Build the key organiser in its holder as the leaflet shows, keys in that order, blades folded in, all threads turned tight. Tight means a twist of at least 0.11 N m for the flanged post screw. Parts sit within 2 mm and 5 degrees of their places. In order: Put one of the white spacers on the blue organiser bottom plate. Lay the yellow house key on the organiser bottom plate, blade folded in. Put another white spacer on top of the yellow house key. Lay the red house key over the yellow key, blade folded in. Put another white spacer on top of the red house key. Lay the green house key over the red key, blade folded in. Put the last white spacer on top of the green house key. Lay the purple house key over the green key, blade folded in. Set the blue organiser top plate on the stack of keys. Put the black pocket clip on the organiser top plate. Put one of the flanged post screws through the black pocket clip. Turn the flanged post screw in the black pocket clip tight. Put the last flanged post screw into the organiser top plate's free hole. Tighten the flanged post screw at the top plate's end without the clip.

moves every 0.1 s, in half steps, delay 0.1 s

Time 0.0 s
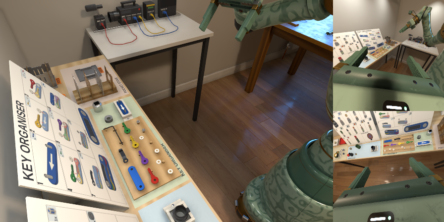C543 R538560385454573450437513576110e580576455 L624555306411507545546513588110e724601282

hold
B501500499
B504498496
R500500500 L500500500 B509497493
B513495489
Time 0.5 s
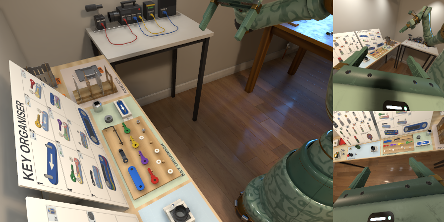C543 R538560386454573450437513577110e580576455 L622554306412507546547513587110e723601281

B517493485
B520492482
B523491479
B527490476
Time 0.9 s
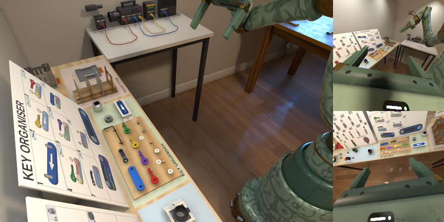C543 R531560389451573452441513580110e577576455 L611555305414507550551513585110e712601276

B530489474
B531488473
B532487471
B533487470
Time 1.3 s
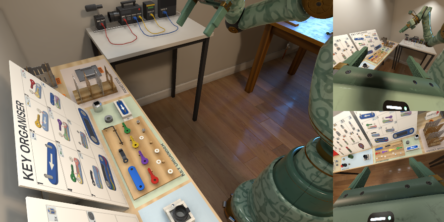C543 R520560393448573456448513584110e572576456 L594555304418507557558513581110e693601267

B534487470
B534486471
B534487471
B532488472
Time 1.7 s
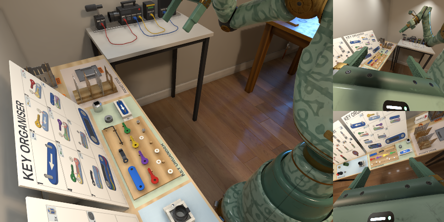C543 R508560400444573461455513589110e565576459 L573555304424507564565513575110e669601259

B530488473
B527489476
B525490478
B522492481
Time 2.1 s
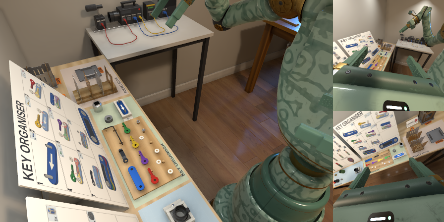C543 R498560407441573466463513592110e560576461 L556555307429507570570513570110e647601253

B518493484
B514495488
B510496491
B506498495
